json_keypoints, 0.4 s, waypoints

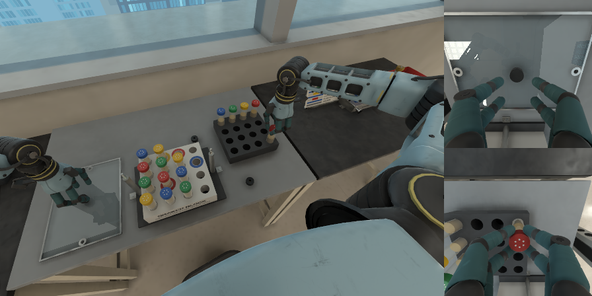R 434 -413 121, 0 0 -100, -99 13 0, 11, tips 19 -12 131, 19 16 131, -19 17 131, -19 -13 131. L 524 270 68, 0 0 -100, 99 -15 0, 43, tips 19 29 131, 19 -30 131, -19 -30 131, -19 30 131. Base. Camera 119 -34 609, 53 -27 -81, -45 -89 0
{"right": {"points": [433.8, -412.3, 240.9, 449.2, -414.5, 120.9, 418.5, -410.6, 120.9], "thumb": [18.7, -11.6, 130.7], "index": [18.6, 15.6, 131.1], "middle": [-18.6, 17.0, 131.3], "ring": [-18.6, -12.6, 130.9]}, "left": {"points": [523.5, 269.9, 187.9, 554.6, 265.1, 67.9, 492.4, 274.2, 67.9], "thumb": [18.6, 29.4, 131.3], "index": [18.6, -29.7, 130.8], "middle": [-18.6, -29.7, 130.8], "ring": [-18.6, 29.6, 131.3]}, "base": [0.0, 0.0, 0.000]}

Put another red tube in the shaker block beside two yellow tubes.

{"right": {"points": [441.2, -383.1, 299.9, 451.4, -385.2, 179.9, 431.5, -382.6, 179.9], "thumb": [18.8, -1.2, 125.8], "index": [18.6, -3.7, 123.0], "middle": [-18.6, -1.7, 122.9], "ring": [-18.6, 5.4, 122.4]}, "left": {"points": [524.1, 270.6, 188.0, 554.8, 265.3, 67.8, 492.0, 274.6, 68.1], "thumb": [18.6, 29.6, 131.2], "index": [18.6, -29.2, 131.6], "middle": [-18.6, -29.2, 131.6], "ring": [-18.6, 29.3, 131.6]}, "base": [0.0, -0.1, 0.000]}
